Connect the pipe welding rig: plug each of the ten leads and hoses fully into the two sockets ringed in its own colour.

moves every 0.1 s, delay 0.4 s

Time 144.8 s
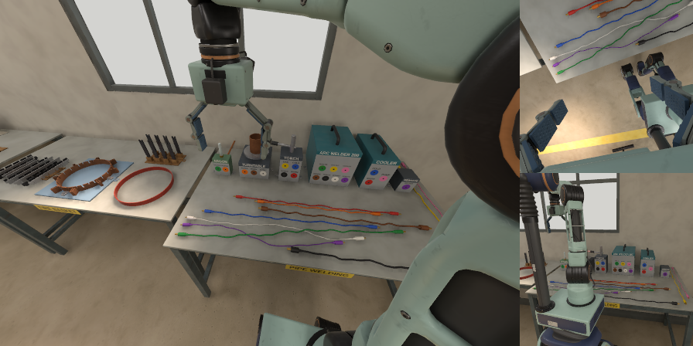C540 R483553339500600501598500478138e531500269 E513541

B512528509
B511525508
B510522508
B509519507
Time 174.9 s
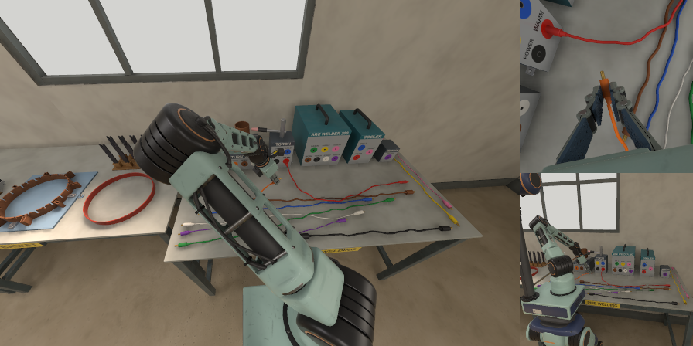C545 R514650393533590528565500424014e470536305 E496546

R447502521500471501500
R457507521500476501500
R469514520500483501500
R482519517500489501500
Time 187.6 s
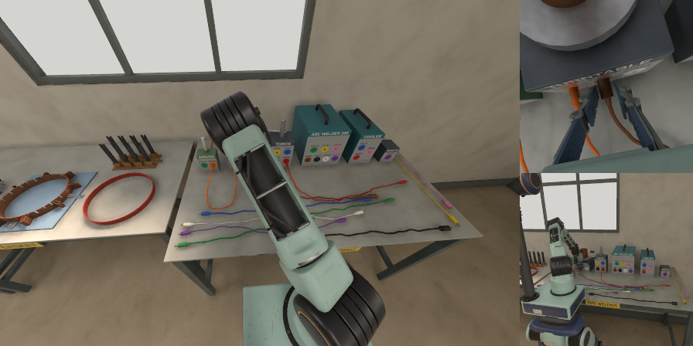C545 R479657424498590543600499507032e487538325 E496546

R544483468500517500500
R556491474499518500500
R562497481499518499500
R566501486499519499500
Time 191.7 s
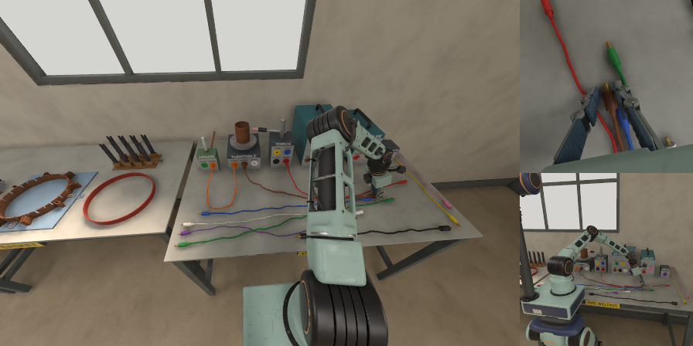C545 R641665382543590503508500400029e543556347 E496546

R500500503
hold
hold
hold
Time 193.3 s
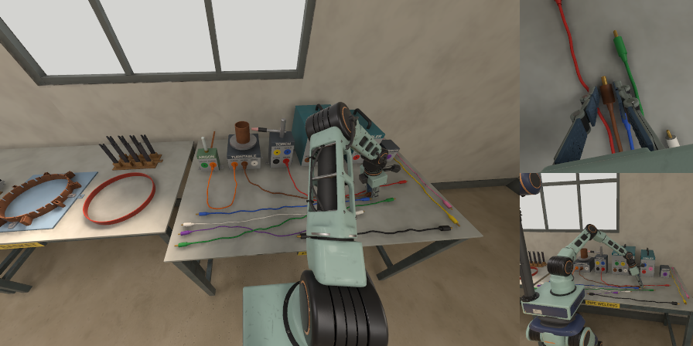C545 R636665384542591507515500401029e542553346 E496546

hold
hold
hold
hold
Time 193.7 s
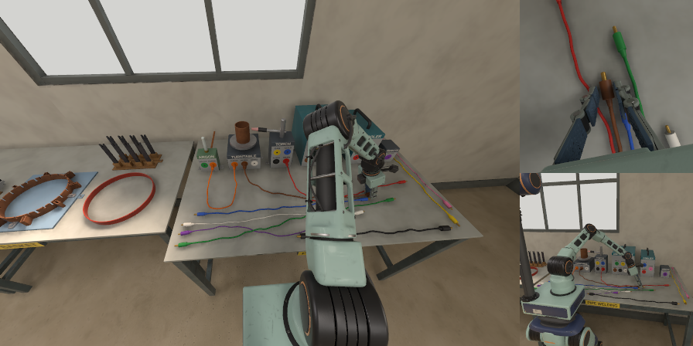C545 R634665384542591507515500401029e540552346 E496546

hold
hold
hold
R499495500500499500500
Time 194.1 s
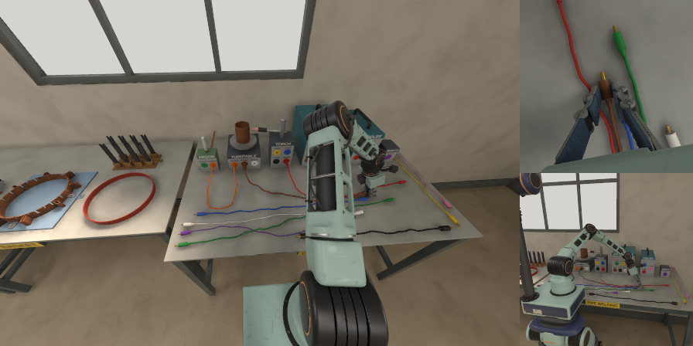C545 R634665384542591507515500401021e540552346 E496546

R496489499500497500500
R489479496500491500500
R480473493500483500500
R469474488499476501500
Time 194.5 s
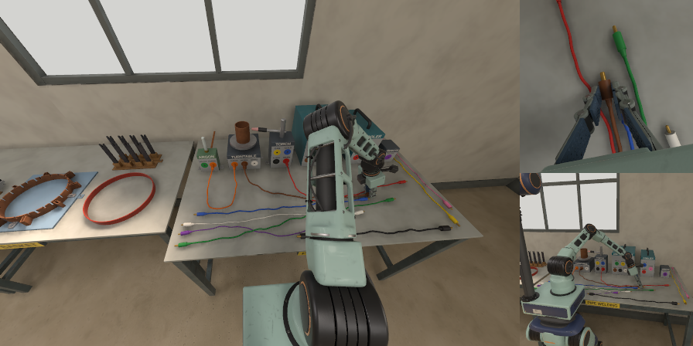C545 R634665384542591507515500401020e540552346 E496546

R459480485499471501500
R451487482500467501500
R448492481499466502500
R447494481499465502500
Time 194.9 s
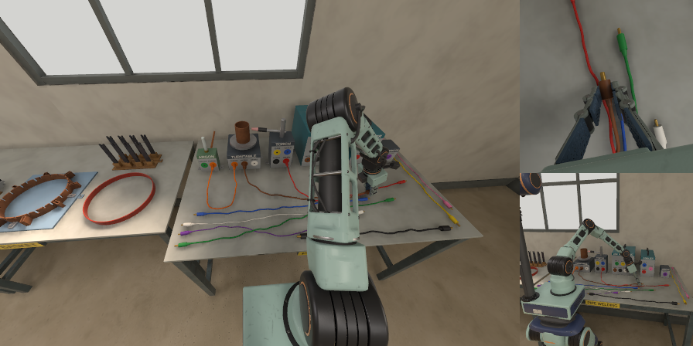C545 R629657382541590513529500404021e540540340 E496546

R446494482500465501500
R449494485500467501500
R451494491500469501500
R459496507500474502500
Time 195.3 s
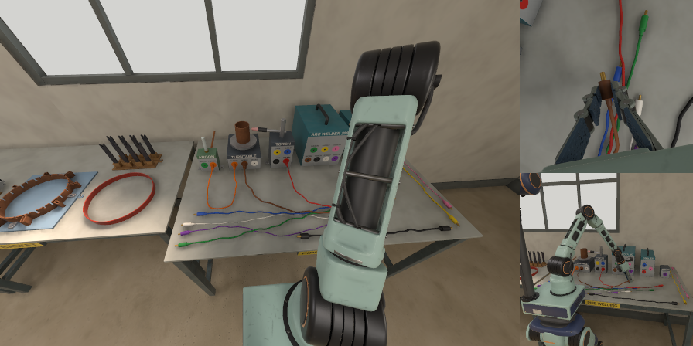C545 R609651375531590529569500428021e548518318 E496546

R466498525499479502500
R474501545499485501500
R480501559500490501500
R484501564500492501500
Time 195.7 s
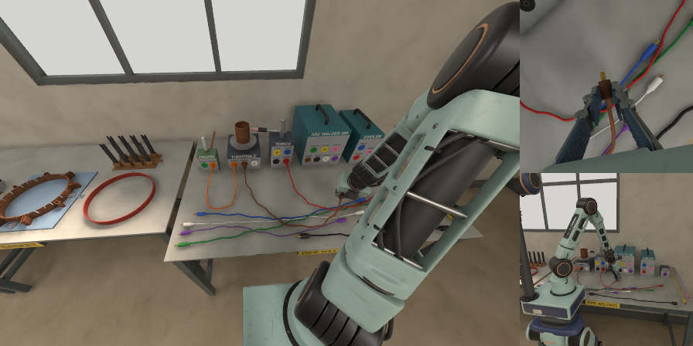C545 R587648369514590541595499469021e560509298 E496546

R485501564500493500500
R486504561501494500500
R488507555501495500500
R492513544501496500500
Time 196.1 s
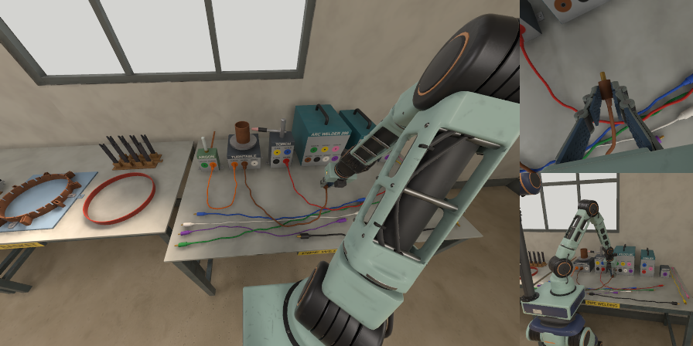C545 R574647390502591542600500495021e558515311 E496546

R495517533501497500500e496524525
R498515521e498518517
R499510511
R501504504
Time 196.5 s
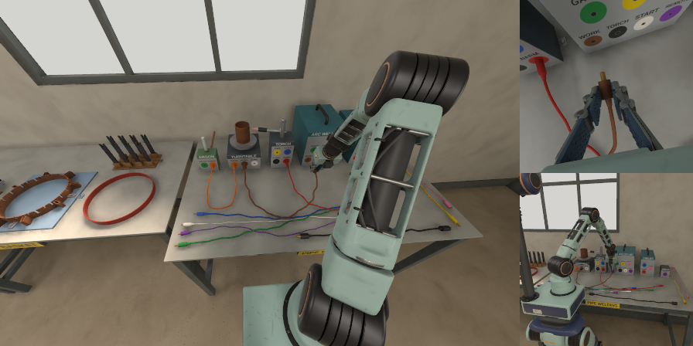C545 R568649415498591541600501504021e554526326 E496546

hold
hold
hold
R500500500
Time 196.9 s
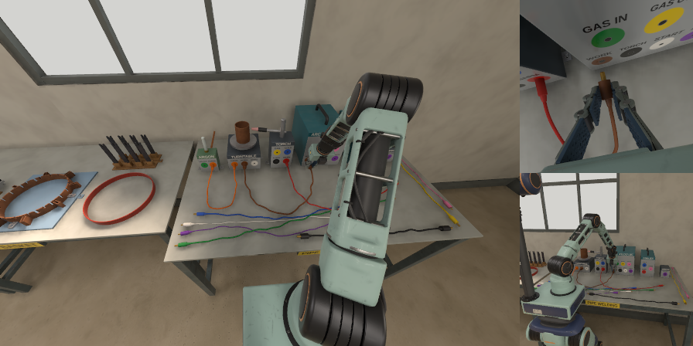C545 R567655423497591542600500506021e554532331 E496546

R500500501500499499500
R502500504501498500500
R504499507501498500500
R504499508
R500500508
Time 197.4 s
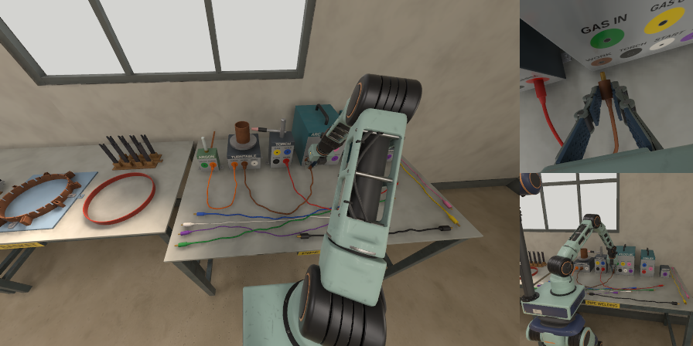C545 R568655423497591542600500506021e554532331 E496546

R499501507
R499500507
R499499508
R499499510501500500500
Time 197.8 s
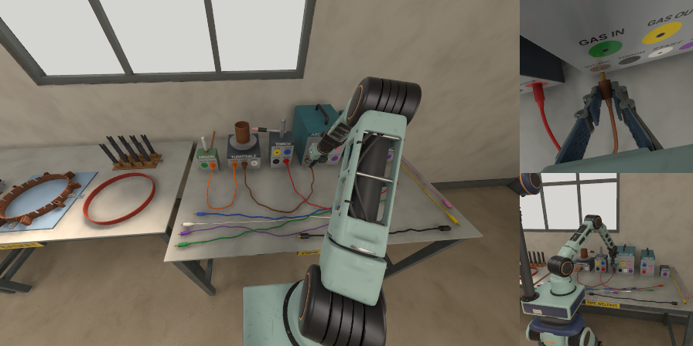C545 R569655426496590543600500509021e555533332 E496546

R499499512502500500500
R499498513503500500500
R499497514504500500500
R498496517505500500500
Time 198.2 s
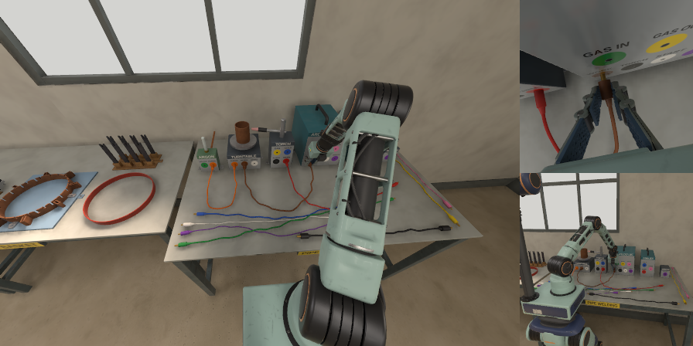C545 R568655429496590542600500509021e554536334 E496546

R498495515505500499500
R498495516
hold
hold
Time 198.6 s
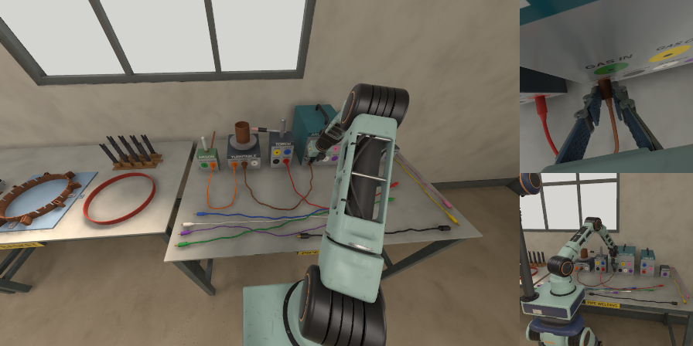C545 R568655432496590544600500509021e554537335 E496546

R499497508502500500500
R500499502499500500511
R500500500
hold
hold
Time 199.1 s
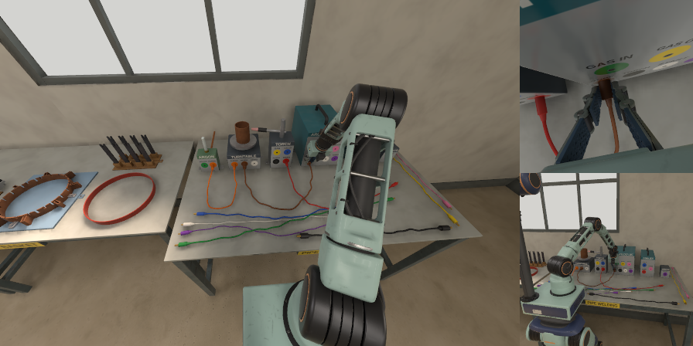C545 R568655432497590544600500508021e554537336 E496546

R500499499
R500495497500499500500
R500490493500498500500
R500483482500496500500
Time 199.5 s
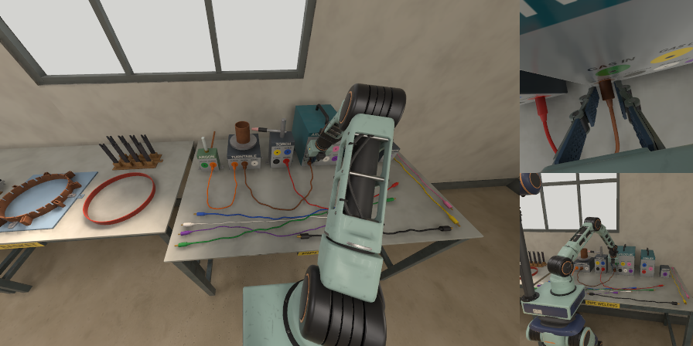C545 R568655431497590543600500508032e553537335 E496546

R499480470500492500500
R498478457500486500500
R495483447499481501500
R491491442499476501500
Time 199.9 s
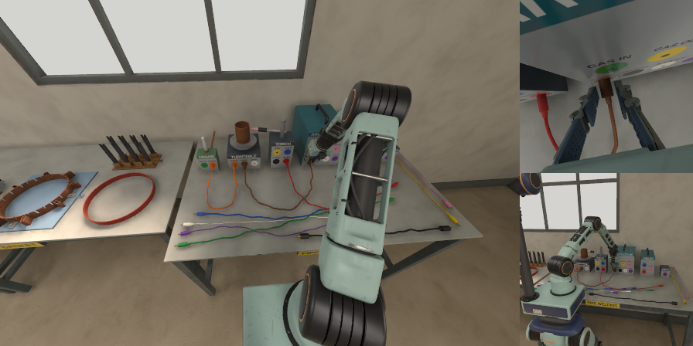C545 R568653430496590543600500510032e554535333 E496546

R488498439499473501500
R486503437499471501500
R485505438499470501500
R485506439499469501500
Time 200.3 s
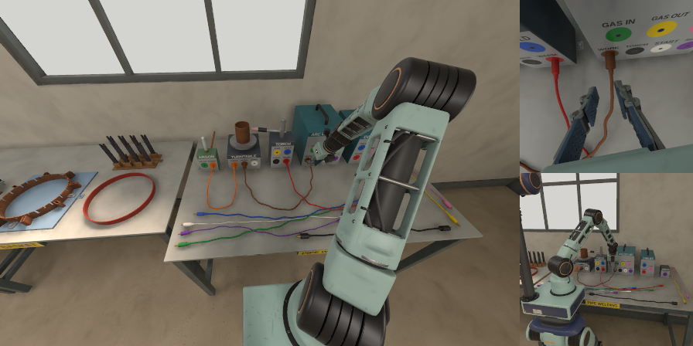C545 R567645413488590542596499528032e561523319 E496546

R485506437499469501500
R485506436499469501500
R485506437500469500500
R485507438500469500500e504495482
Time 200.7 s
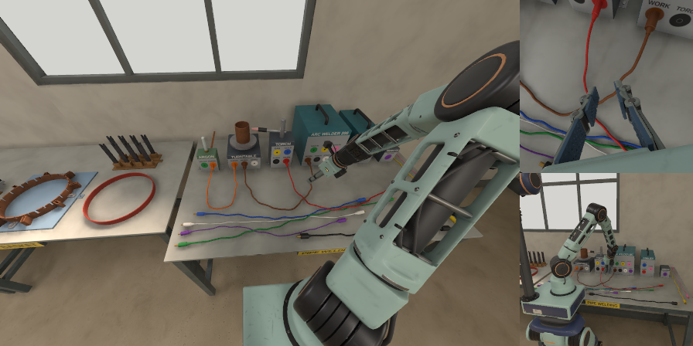C545 R561645386473590533577499564032e573518303 E496546

R486507441499471501500
R488507448498475501500
R491506456499480500500
R494505470499486500500
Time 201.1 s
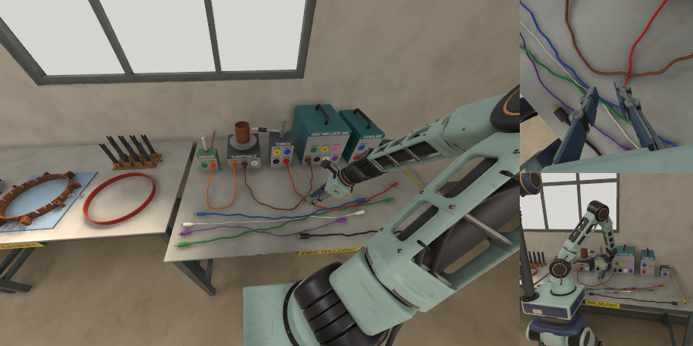C545 R555648359462591518540499592032e578516291 E496546

R496504483499492500500
R498502493499496500500
hold
hold
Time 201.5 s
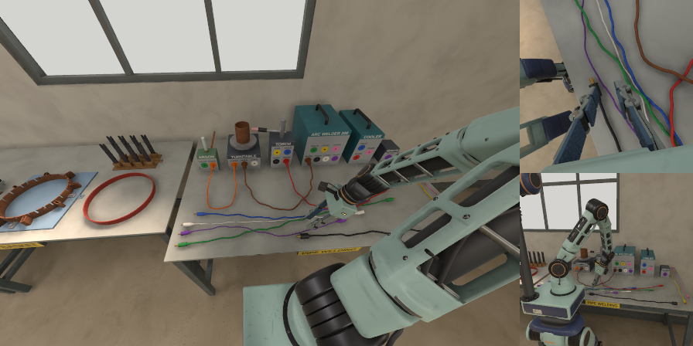C545 R550651336458591503504499600032e579514286 E496546

hold
R504505500
R508511499500499500496
R512519499
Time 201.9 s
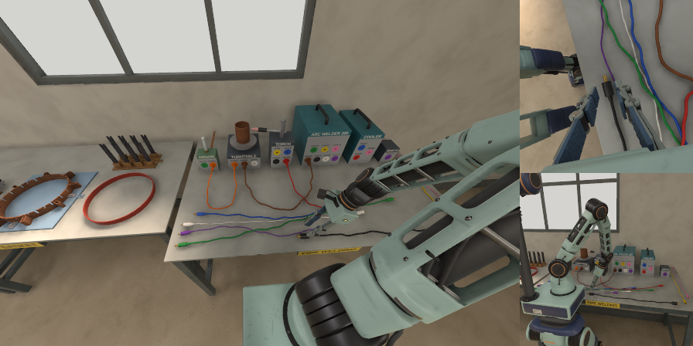C545 R549652332458591499496500600032e579514285 E496546

R514524498500499500500
R510524498
R505520499
R501513500
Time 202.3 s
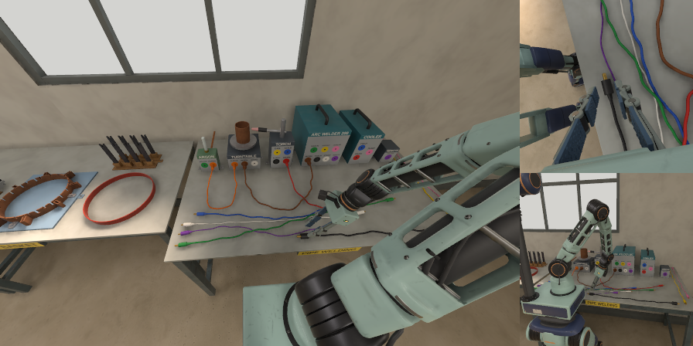C545 R551655331458591498495500600028e583518287 E496546

R501507501500500499504
hold
R500500501500500500500
hold
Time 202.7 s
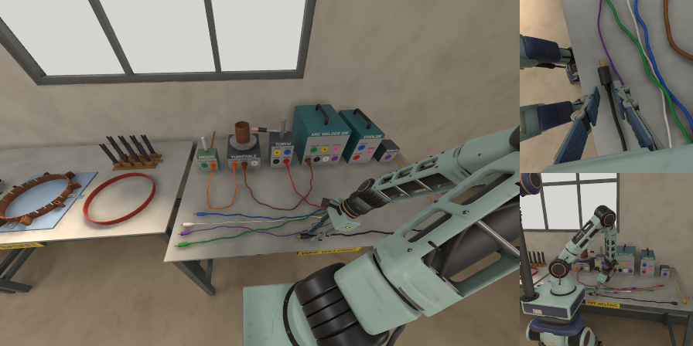C545 R555664331458591498495500600028e589524291 E496546

R500500501
hold
hold
hold
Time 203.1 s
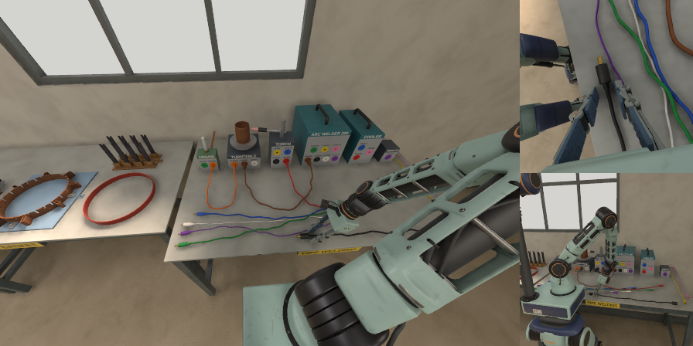C545 R555666331458591498495500600032e589525292 E496546

R497500500
R495500500
R491500499
R488500499
R488500500
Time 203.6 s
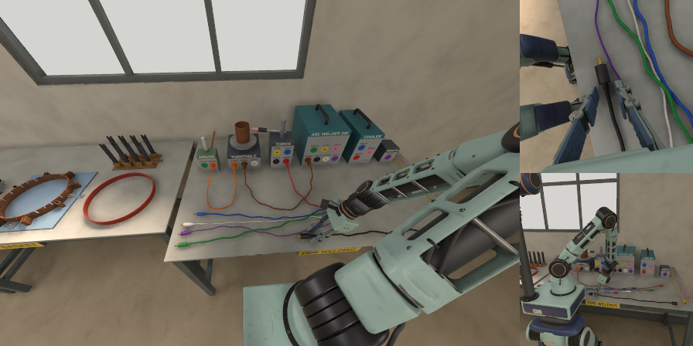C545 R555666331458591498495500600032e589525292 E496546

R491501500
hold
hold
R500500500500500500468
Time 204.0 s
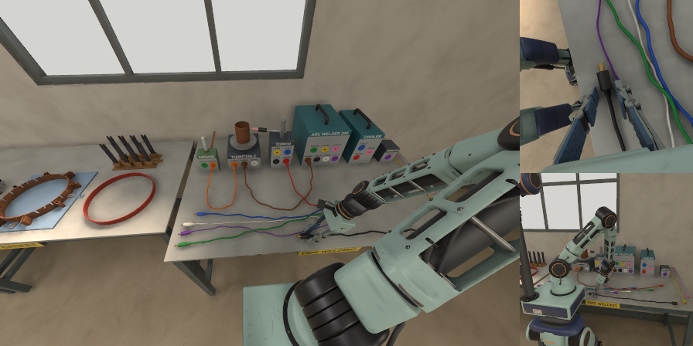C545 R550666331458591498495500600032e588524293 E496546

hold
hold
hold
hold
